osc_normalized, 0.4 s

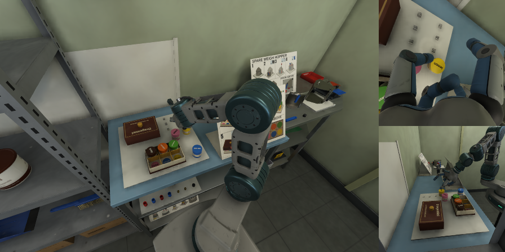R 556 -140 107, 52 -30 -80, -50 -87 0, 58, tips 0 -39 157, 83 0 158, 0 39 158, 24 0 98. Base. Camera 25 124 673, 62 -33 -71, -47 -88 0

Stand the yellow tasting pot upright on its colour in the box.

[0.023, -0.037, -0.040, -0.004, -0.022, -0.086, 0.27, 0.000, 0.000, 0.000, 0.000, 0.000, 0.000, 0.000, 0.000, 0.000, 0.000, 0.000, 0.000, 0.000, 0.000, 0.000]
